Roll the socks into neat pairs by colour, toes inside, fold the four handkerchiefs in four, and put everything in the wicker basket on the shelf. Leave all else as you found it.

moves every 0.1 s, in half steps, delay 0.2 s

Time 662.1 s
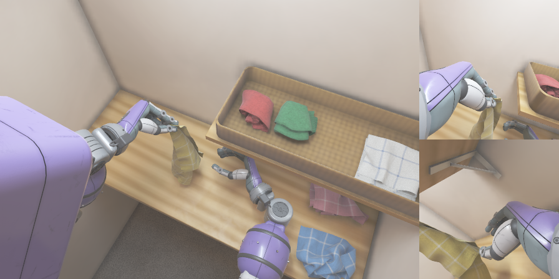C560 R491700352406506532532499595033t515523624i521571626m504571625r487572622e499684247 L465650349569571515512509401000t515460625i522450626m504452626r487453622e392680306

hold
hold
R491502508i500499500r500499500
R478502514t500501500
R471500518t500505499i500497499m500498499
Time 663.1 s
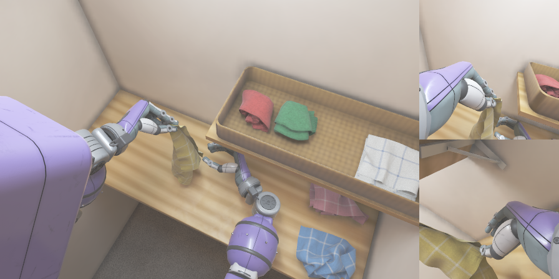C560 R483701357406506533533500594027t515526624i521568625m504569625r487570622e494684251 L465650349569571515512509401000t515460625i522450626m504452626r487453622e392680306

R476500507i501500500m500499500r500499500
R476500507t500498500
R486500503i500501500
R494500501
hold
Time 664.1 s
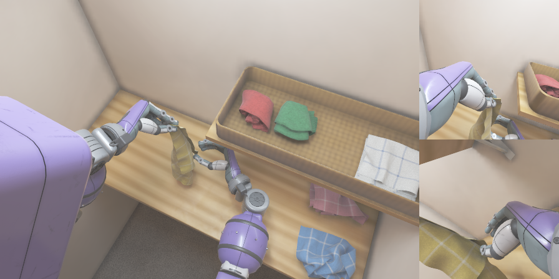C560 R477701359406506533533500594027t515526624i521568625m504568625r487568622e491685252 L465650349569571515512509401000t515460625i522450626m504452626r487453622e392680306

hold
hold
hold
hold
hold
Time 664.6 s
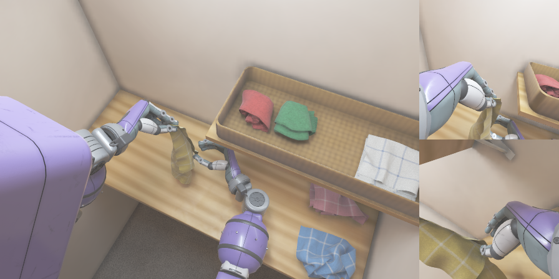C560 R477701359406506533533500594027t515526624i521568625m504568625r487568622e491685252 L465650349569571515512509401000t515460625i522450626m504452626r487453622e392680306

hold
hold
R511500499500498500500
R523500496500494500500
R531500494500492500500
R527502494500492500500
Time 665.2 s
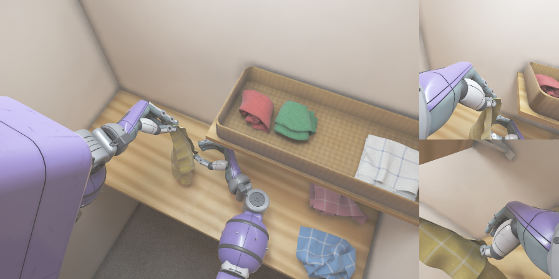C560 R479701358405505532532500595027t515526624i521568625m504568625r487568622e493684253 L465650349569571515512509401000t515460625i522450626m504452626r487453622e392680306

R515500503
R501500511
R490500510i500499500
R485500506i501500500r500499500
R482498505t500504500i500498500m500499500
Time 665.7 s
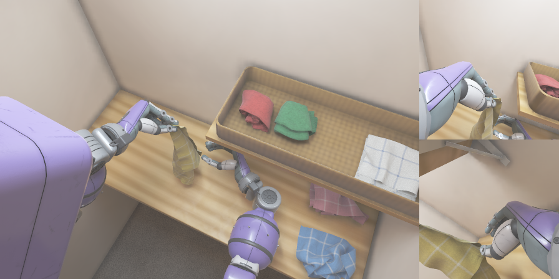C560 R483701358404505528528500596027t515526624i521568625m504568625r487568622e496682256 L465650349569571515512509401000t515460625i522450626m504452626r487453622e392680306

R483500507t500501500i500499500
R483502507t500505499i500497499m500498499
R485500506t500499500i500500501m500499500
R490500503i500501500
R496500500
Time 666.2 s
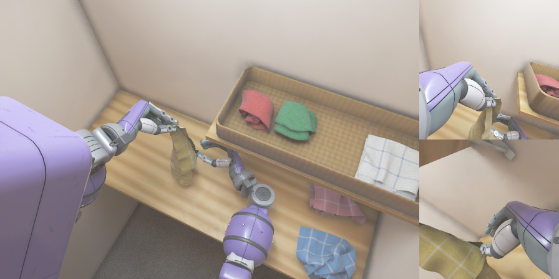C560 R479701360404505528528500596023t515528624i521566625m504567625r487567622e493682257 L465650349569571515512509401000t515460625i522450626m504452626r487453622e392680306

hold
hold
hold
hold
hold
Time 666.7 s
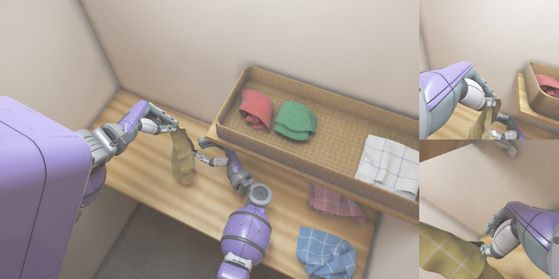C560 R477701360404505528528500596025t515527624i521567625m504567625r487567622e493682257 L465650349569571515512509401000t515460625i522450626m504452626r487453622e392680306

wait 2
R499500498t500501500i500499500m500498500r500498500
R495500496t500502500m500499500r500494500
R494500494t500507498i500497499m500498499
R494500494t500503500i500496500m500496500
R495500496t500503500m500495500r500497500
R495500496r500497500
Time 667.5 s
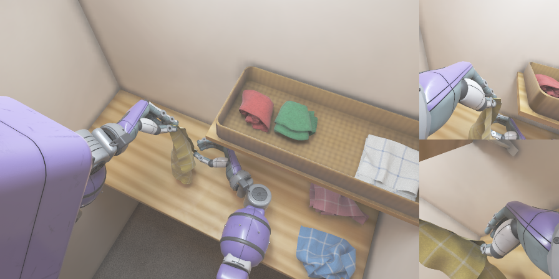C560 R477701360404505528528500596019t515531623i521565625m504565625r487562622e492683255 L465650349569571515512509401000t515460625i522450626m504452626r487453622e392680306

R497500495t500502501i500496500m500496500r500497500
R497500495t500502500i500496500m500495500r500496500
R498500497t500503500i500496500
R498500497t500504500i500496500m500495500r500495500
R498500497i500496500m500495500r500495500
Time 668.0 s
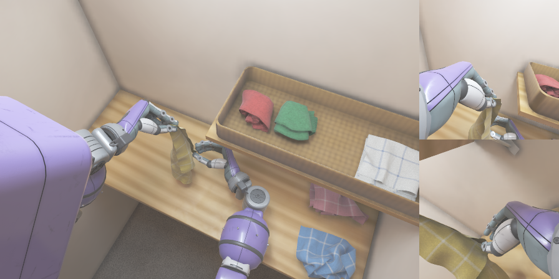C560 R476701358404505528528500596011t515533624i521560625m504559625r487558622e492684254 L465650349569571515512509401000t515460625i522450626m504452626r487453622e392680306

R498500497t500504500i500496500m500495500r500495500
R498500497t500504500i500495500m500495500r500494500
Rt500504500i500495500m500495500r500494500
Rt500504500i500495500m500495500
R503500498t500505500i500495499
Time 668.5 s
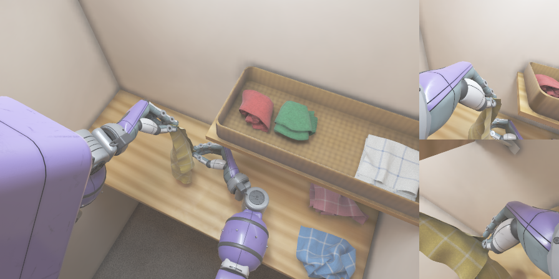C560 R475701358404505528528500596000t515539624i521554625m504550625r487550622e491684253 L465650349569571515512509401000t515460625i522450626m504452626r487453622e392680306

R514498492t500506500i500494499
R526494485t500507499
R534492479t500507498i499496499m501498499
R534494479t501513495i498491497m501496498
R534494479t501520492i498488495m501494497
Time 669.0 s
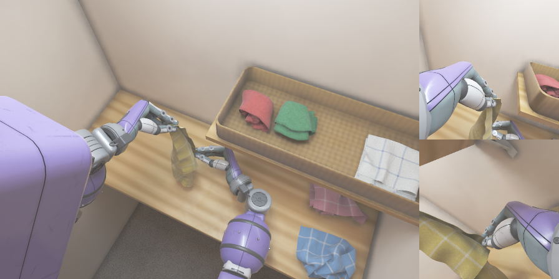C560 R478700356404505528528500596000t515540626i522552626m504548626r487547622e492685251 L465650349569571515512509401000t515460625i522450626m504452626r487453622e392680306

R531492482t502521492i499487495
R521494488m500495497
hold
hold
hold
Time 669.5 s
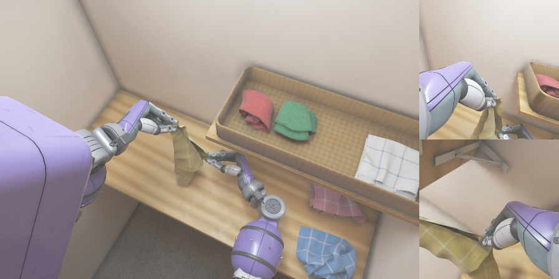C560 R485699351404506528528500596000t515542625i522551626m504546626r487547622e496685248 L465650349569571515512509401000t515460625i522450626m504452626r487453622e392680306

hold
hold
hold
hold
hold
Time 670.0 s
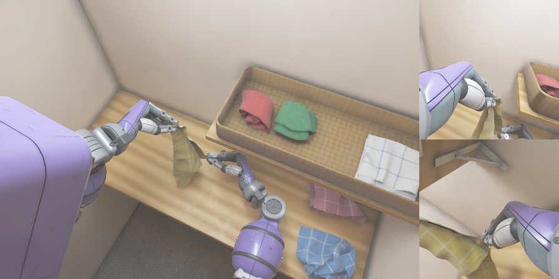C560 R486699351404505528528500596000t514546624i523550626m504546625r487547622e496685248 L465650349569571515512509401000t515460625i522450626m504452626r487453622e392680306

hold
hold
hold
hold
hold
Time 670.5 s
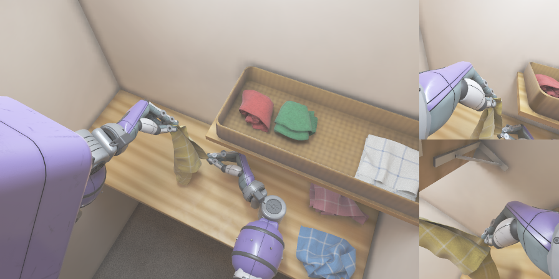C560 R485699351404505528528500596000t514547623i523550626m503546625r487547622e496685248 L465650349569571515512509401000t515460625i522450626m504452626r487453622e392680306

hold
hold
hold
hold
R502496487504500491500e516502480 L494502497502508503500
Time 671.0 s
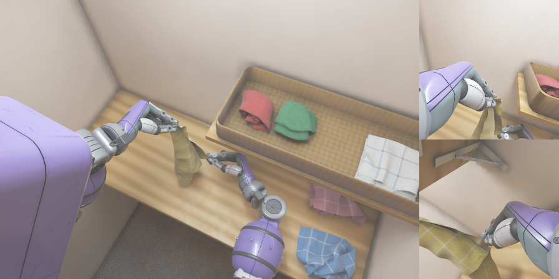C560 R485699351404505528528500596000t514547623i523550626m503546625r487547622e496685248 L465650349569571515512509401000t515460625i522450626m504452626r487453622e392680306

R502490476506500483500e527504462 L485506494507516508500
R501486469510500476500e525506454 L478508494510520510500
R498484469511498475500t503514494 L477510492511520512500
R501484469511498475500 L478512494511522512500
R501482469511498475500 L480512493511524512500
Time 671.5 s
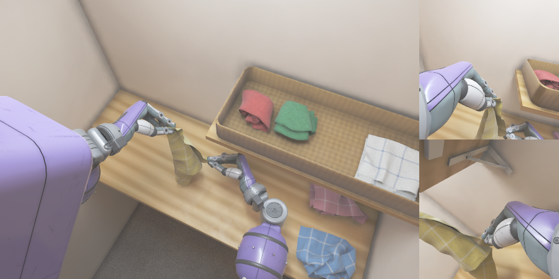C560 R486697347405516528527491596000t514547623i523550626m503546625r487547622e501686240 L462651348567574511501515401000t515460625i522450626m504452626r487453622e384680306

R503482469512500473500 L478514494512524514500
R500480468513500470500 L478514494512524514500
R500478468513500470500 L480514493512526514500
R498478469513498470500 L480516493513526515500
R499478470513498470500 L480516493513526515500
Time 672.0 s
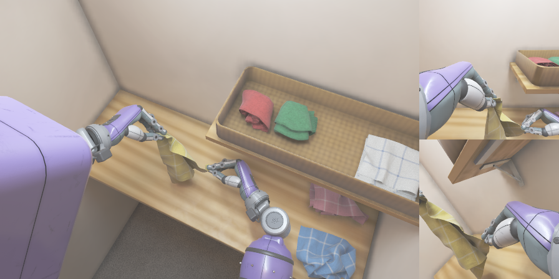C560 R486693339412536531523475594000t514547623i523550626m503546625r487547622e504687230 L456655346559580506478524405000t515460625i522450626m504452626r487453622e371678306

R500478472513498470500 L481516495513526515500
R498478471515498469500 L482518496513528515500
R497478474513498470500 L484516495512526514500
R499486482508500482500 L489510497509518508500
R502494495503500494500
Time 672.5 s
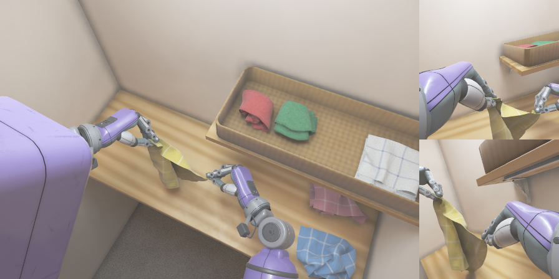C560 R487689332422553534514461591000t514547623i523550626m503546625r487547622e507686223 L451659345550586504456529415000t515460625i522450626m504452626r487453622e361674306

hold
hold
hold
hold
hold
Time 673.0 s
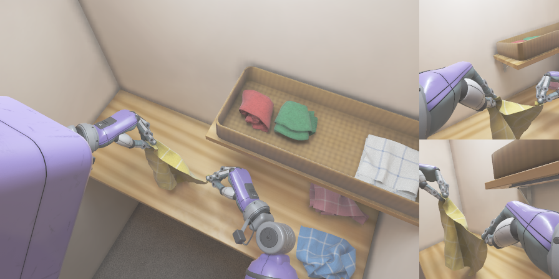C560 R487687330427558536510457590000t514547623i523550626m503546625r487547622e508685220 L450660344547588503448531421000t515460625i522450626m504452626r487453622e357672306

hold
Le517514490
Le541534479
Le558544469
Le565544468
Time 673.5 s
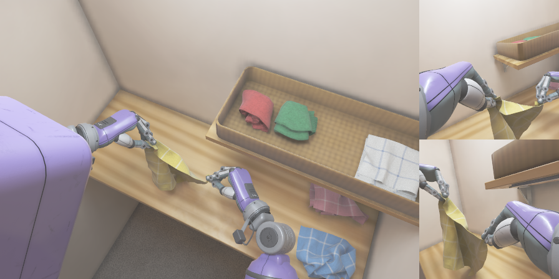C560 R487687330427558536510457590000t514547623i523550626m503546625r487547622e508685220 L450660344547588503448531420000t515460625i522450626m504452626r487453622e361675304

Le567538469
Le569534468
L500500500e550520479
Le522508490
hold
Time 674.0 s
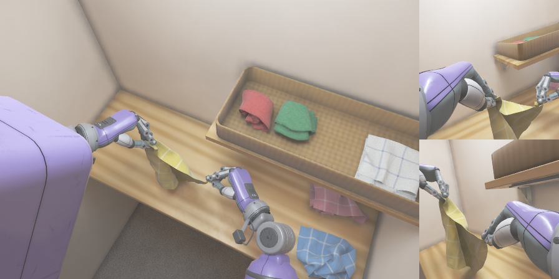C560 R487687330427558536510457590000t514547623i523550626m503546625r487547622e508685220 L450660344547588503448531420000t515460625i522450626m504452626r487453622e374684298

hold
hold
hold
hold
R499490489507500487500 L492508498509510500500
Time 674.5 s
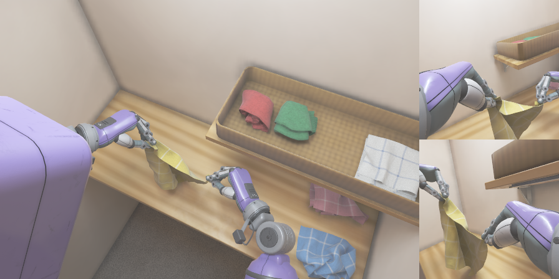C560 R487687330427558536510457590000t514547623i523550626m503546625r487547622e508685220 L450660344547588503448531420000t515460625i522450626m504452626r487453622e377685297

R498482480510500474500 L485514494517522497500
R496476477514500467500 L481518495521526497500
R496476477515498469500 L484520495521526497500
R497478479513498470500 L485522497520526498500
R498478480513500470500 L485520497520526498500
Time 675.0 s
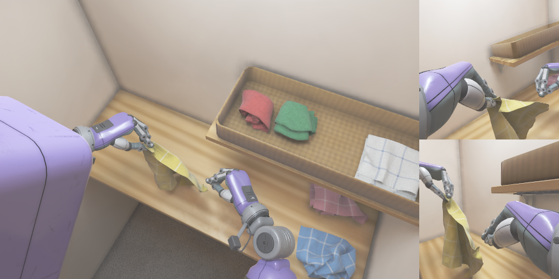C560 R487684327436566540503450587000t514547623i522549625m503546625r487547622e510684217 L447662344549587506439539430000t515460625i522450626m504452626r487453622e370685292

R496478484513500470500 L486518496519526496500
R496478484513498470500t501496501i499501500m501504500r500504500 L487520498520526495500
R498480488511498471500 L490520499519524496500
R498480488512500473500 L490520499517522497500
R496480489511500475500t502503499i498495498m500500499 L492518498517522497500
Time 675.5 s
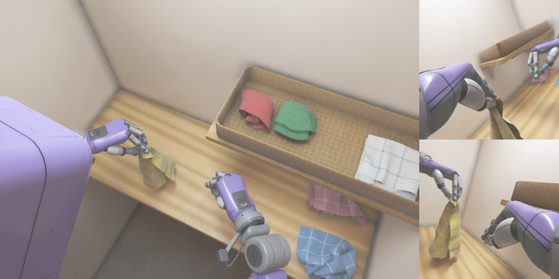C560 R487679323455575548488442580000t514547623i523550626m503547625r487547622e512682212 L444667343553584510427551454000t515460625i522450626m504452626r487453622e359683287

R497482490511500475500t502500500i499497499m499501500 L493520499517522497500
R498484492510498476500 L494518501515520498500e492496498
R497484495509498479500t501499500 L496516500513518499500
R498488497505500488500i500497499m500501501 L497508499509512500500
Rt501498500
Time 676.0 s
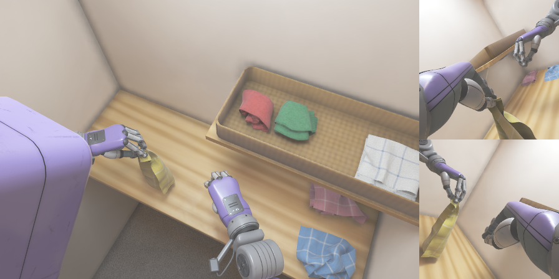C560 R487674320473579555474439574000t514547623i522553626m503549625r487551622e514681209 L442672343556582512422558477000t515460625i522450626m504452626r487453622e353681285

R500500500500500500500 L500500500
Rt501498500
Rt501499500m499502501
Ri500498500
Ri500499500
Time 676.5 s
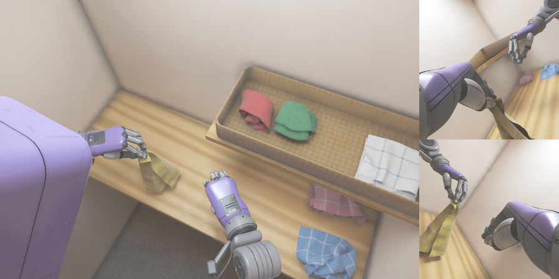C560 R487673320477579557470438573000t514546622i522552626m503549625r487551622e514681209 L442673343557581512421558483000t515460625i522450626m504452626r487453622e353681285

Rt500499500
hold
hold
hold
hold
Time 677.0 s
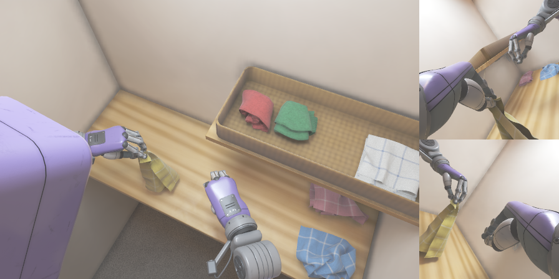C560 R487673320477579557470438573000t513546622i523552626m503550626r487551622e514681209 L442673343557581512421558483000t515460625i522450626m504452626r487453622e353681285

hold
hold
hold
hold
hold
